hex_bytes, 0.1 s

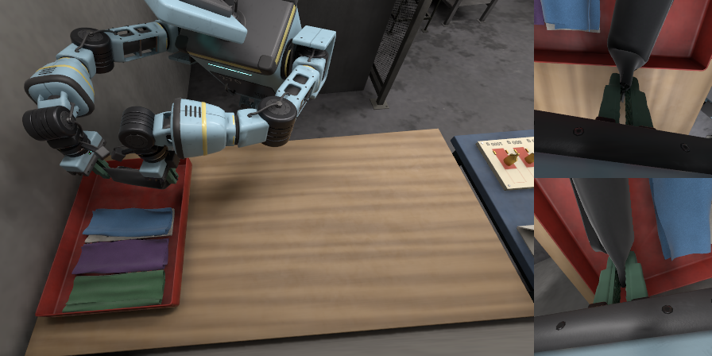R -494 611 388, 0 100 0, -11 0 -99, 8. L -293 612 367, -1 100 0, 10 0 100, 8. Base. Camera 1597, -3 86 51, 100 4 0

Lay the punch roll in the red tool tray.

77C80C8088058047A5F0988484180F7F97FD7A5EF1800800800
